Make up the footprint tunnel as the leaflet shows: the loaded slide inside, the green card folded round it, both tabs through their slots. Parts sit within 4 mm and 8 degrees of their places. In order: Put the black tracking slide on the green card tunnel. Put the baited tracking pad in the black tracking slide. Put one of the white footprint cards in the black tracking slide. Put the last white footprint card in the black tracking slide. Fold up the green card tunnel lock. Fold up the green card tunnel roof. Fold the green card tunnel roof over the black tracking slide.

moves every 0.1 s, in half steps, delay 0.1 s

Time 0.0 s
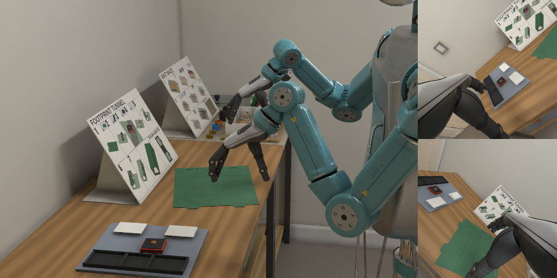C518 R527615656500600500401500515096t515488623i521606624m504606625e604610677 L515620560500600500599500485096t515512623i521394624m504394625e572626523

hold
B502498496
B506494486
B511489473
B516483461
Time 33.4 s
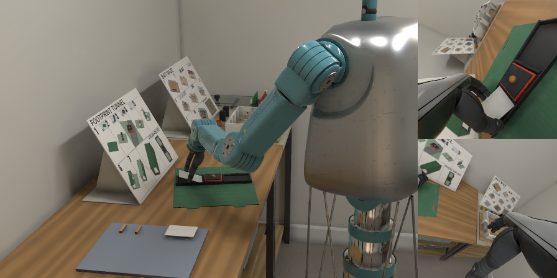C518 R583615742500600500428500569096t515488623i521606624m504606625e658610715 L479671691466594501503502400056t516491625i521421626m504420625e518620599

Lt500502500i500497500m500497500
Lt500503500i500497500m500497500
Lt500504500i500494500m500494500
Lt500501500
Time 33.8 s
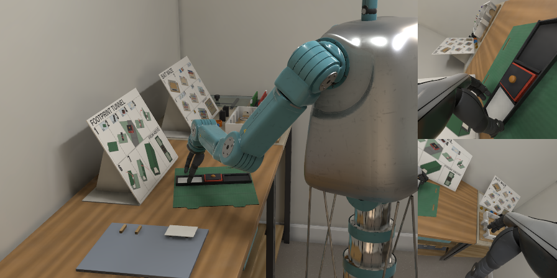C518 R583615742500600500428500569096t515488623i521606624m504606625e658610715 L479671691466594501503502400060t515493625i521418626m504418625e518620599

hold
hold
hold
hold
L500488500
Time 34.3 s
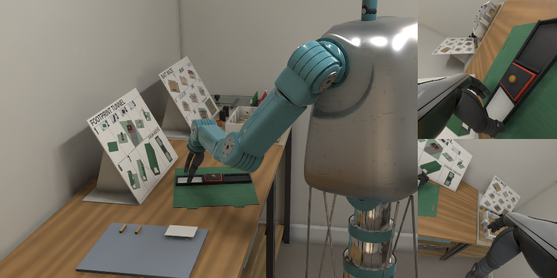C518 R583615742500600500428500569096t515488623i521606624m504606625e658610715 L479671691466594501503502400067t515494625i521413626m504413625e518620599

L500476497
L499464487
L500462470500502497500t500501500i500498500m500498500
L497472435499504493500
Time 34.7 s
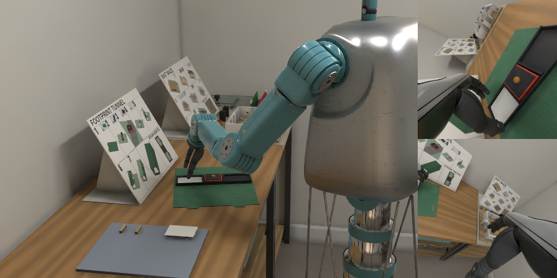C518 R583615743500600500428500569096t515488623i521606624m504606625e658610715 L479665689467594501503502400067t515494625i521413626m504413625e517620597

L495486401498506489500
L496496381498508486500
L495498374498510486500
L495500374498510486500
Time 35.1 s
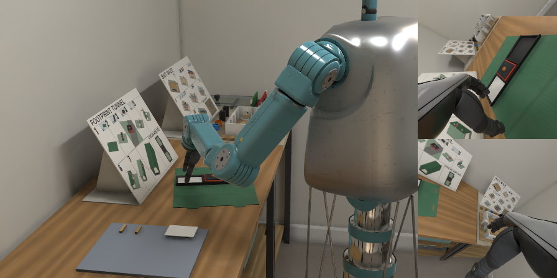C518 R583615742500600500428500569096t515488623i521606624m504606625e658610715 L479662668474597502498501400069t515495625i521411626m504411625e513621579

L495500374498508486500
L495500371498508486500
L495500371498510486500
L493500372498510486500
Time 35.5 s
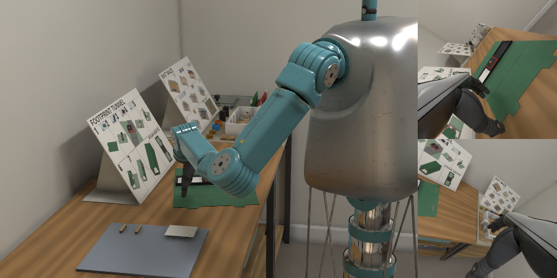C518 R583615742500600500428500569096t515488623i521606624m504606625e658610715 L478662641484599502491500400069t515495625i521411626m504411625e511616554

L493500372498508486500e508446405
L493500372498508486500
L495502374498510486500
L494504382496508487500
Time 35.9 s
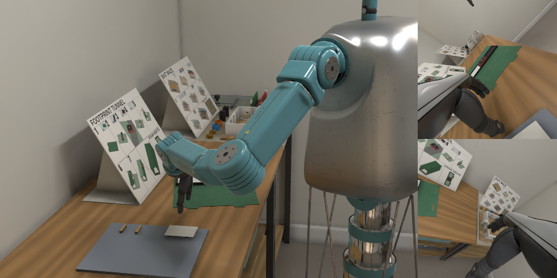C518 R583615742500600500428500569096t515488623i521606624m504606625e658610715 L477662614493600502484501401069t515495625i521411626m504411625e512604533

L495506401498506489500
L497510438499504493500
L498514474497502497500
L500512494
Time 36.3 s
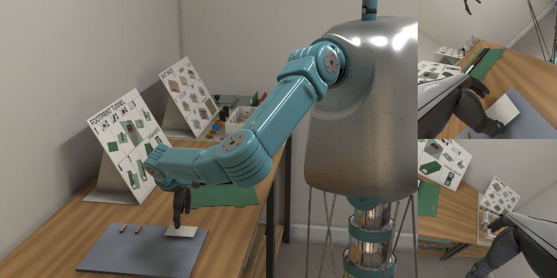C518 R583615742500600500428500569096t515488623i521606624m504606625e658610715 L477663596500600501480501402069t515495625i521411626m504411625e515596523

hold
hold
hold
hold
L494514500503500503500
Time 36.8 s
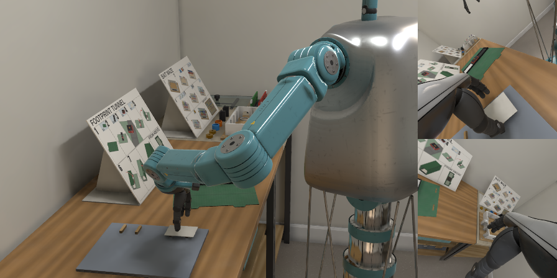C518 R583615742500600500428500569096t515488623i521606624m504606625e658610715 L477665596500600500480500402069t515495625i521411626m504411625e515596523

L490526501505500506500
L493530501
L497528500
L500522500501500501500
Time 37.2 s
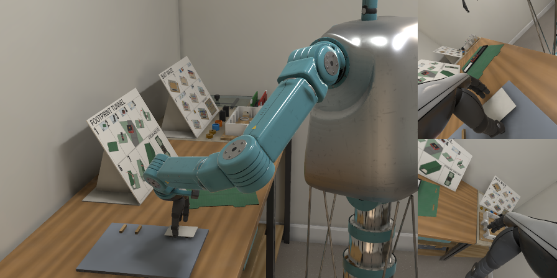C518 R583615742500600500428500569096t515488623i521606624m504606625e658610715 L476670596498600502480502402069t515495625i521411626m504411625e516599524

L500516500
hold
L500504500
hold
hold
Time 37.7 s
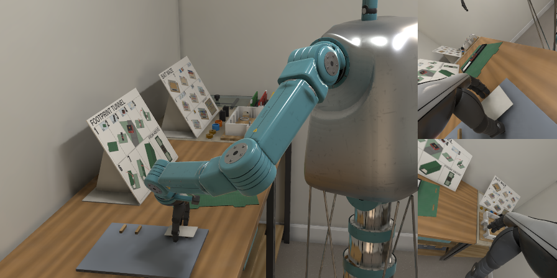C518 R583615742500600500428500569096t515488623i521606624m504606625e658610715 L476672596497600503480502402070t515496625i521411626m504411625e517601525

Lt500495500i500504500m500506500
Lt500489500i500510500m500511500
Lt500488500i500511500m500511500
Li500504500m500505500
Lt500501500
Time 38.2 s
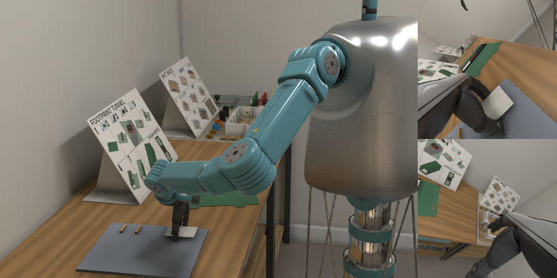C518 R583615742500600500428500569096t515488623i521606624m504606625e658610715 L475672596497600502480502402057t515492625i521420626m504420626e517601525

Lt500499500i500501500
L501496501
L500484500t500497500m500501500
L503470506i500502500
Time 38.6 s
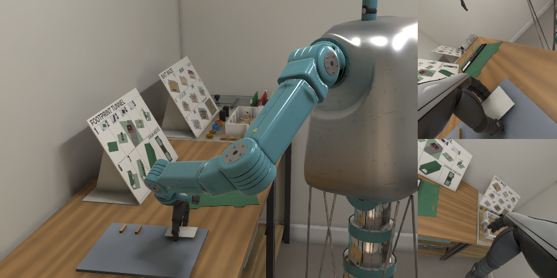C518 R583615742500600500428500569096t515488623i521606624m504606625e658610715 L476672596497600503480502402057t515492625i521420626m504421626e517600525

L508464517501498501500t500497500m500502500
L516470535500496503500
L526484558500496506500
L533492573501496507500
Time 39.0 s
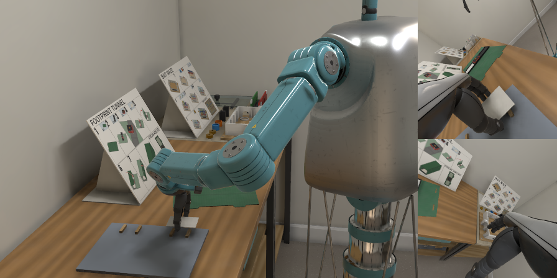C518 R583615742500600500428500569096t515488623i521606624m504606625e658610715 L477666600496600503481502402056t515492625i521421626m504422626e516598524

L537496578501494507500
L538498579501494507500
L537498581503494509500
L537498581503496509500
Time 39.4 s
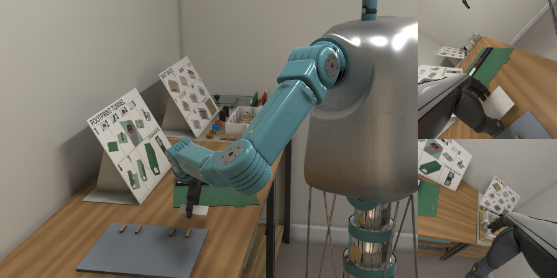C518 R583615742500600500428500569096t515488623i521606624m504606625e658610715 L485665616490599502485501401056t515492625i521421626m504422626e515604529

L538498579501496507500e516556556
L538498579501494507500
L537498581503494509500
L537498581503494509500
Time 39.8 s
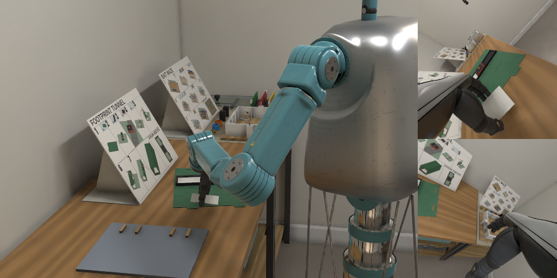C518 R583615742500600500428500569096t515488623i521606624m504606625e658610715 L492664633484599503489501401056t515492625i521421626m504422626e518615541

L538498579500494508500
L538498579500494508500
L537498581503496509500
L537498581503496509500
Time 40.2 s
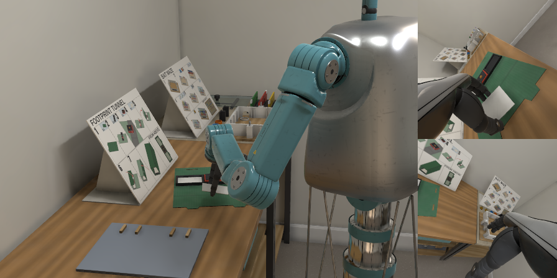C518 R583615742500600500428500569096t515488623i521606624m504606625e658610715 L501664653477597502494501400056t515492625i521421626m504422626e524626560

L537498578501494507500
L538498579501494507500
L538498579500494508500
L537498581501496510500e520506577
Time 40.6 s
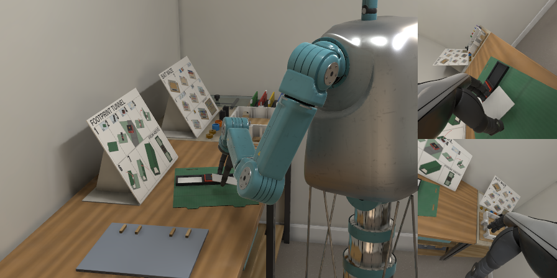C518 R583615742500600500428500569096t515488623i521606624m504606625e658610715 L508664668473596502497501400056t515492625i521421626m504422626e528630573

L538498579503496509500e496492572
L535500576501494507500e490486569
L532502569501494507500e508488567
L526506552
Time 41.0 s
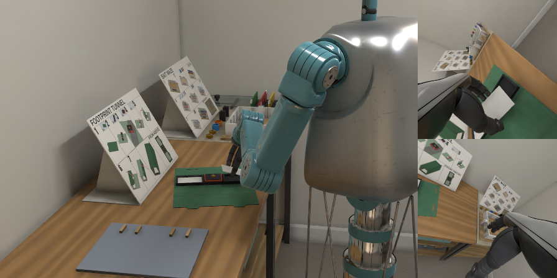C518 R583615742500600500428500569096t515488623i521606624m504606625e658610715 L515663685466594501502501400056t515492625i521421626m504422626e530629589

L513512526501500501500
L504512507
L500508500
hold
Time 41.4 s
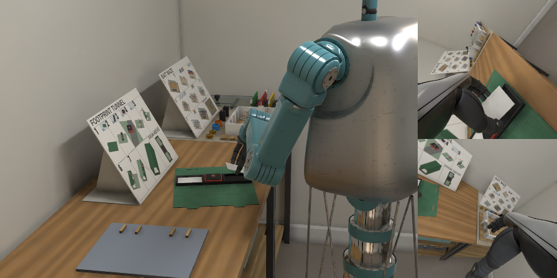C518 R583615742500600500428500569096t515488623i521606624m504606625e658610715 L519665692465594501503502400056t515492625i521421626m504422626e532628596

hold
hold
hold
L498508504500504500500
L497516506500506500500
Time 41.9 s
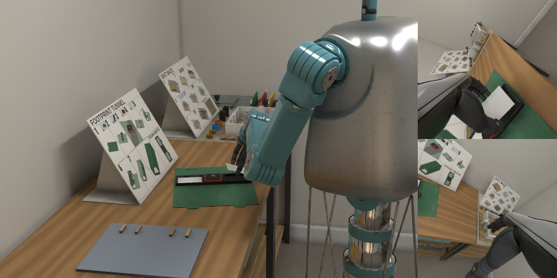C518 R583615742500600500428500569096t515488623i521606624m504606625e658610715 L519666692465594501503502400056t515492625i521421626m504422626e532628595

L497518506500506500500
L500518503
L500516500
L500512500
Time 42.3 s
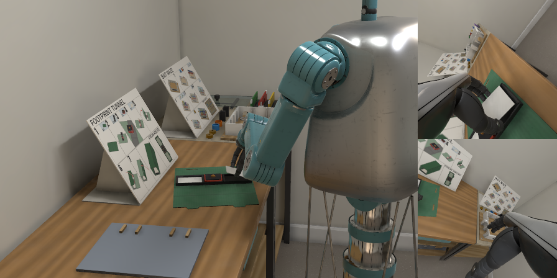C518 R583615742500600500428500569096t515488623i521606624m504606625e658610715 L518669693465594502499502400056t515492625i521421626m504422626e532628596

L500508500
hold
Lt500499500i500501500m500501500
Lt500501500i500499500m500499500
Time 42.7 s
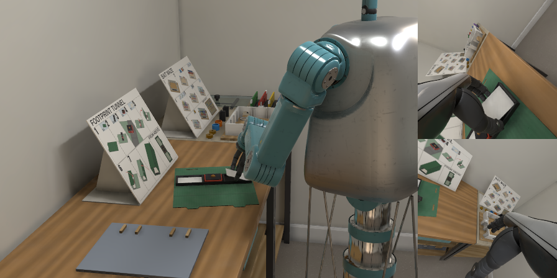C518 R583615742500600500428500569096t515488623i521606624m504606625e658610715 L518671693465594502499502400056t515492625i521421626m504422626e532628596

Lt500502500i500498500m500498500
Lt500502500i500497500m500497500
Lt500503500i500497500m500497500
Lt500503500i500493500m500492500
Lt500501500
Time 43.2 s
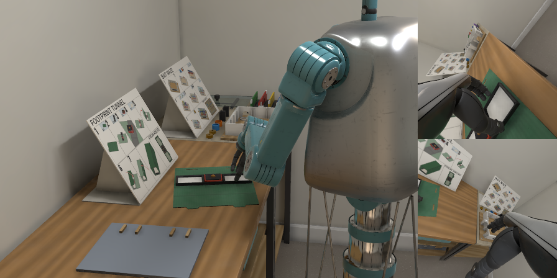C518 R583615742500600500428500569096t515488623i521606624m504606625e658610715 L518671693465594502499502400062t515495625i521418626m504418626e532628596

Lt500499500m500496500
hold
hold
L500488500
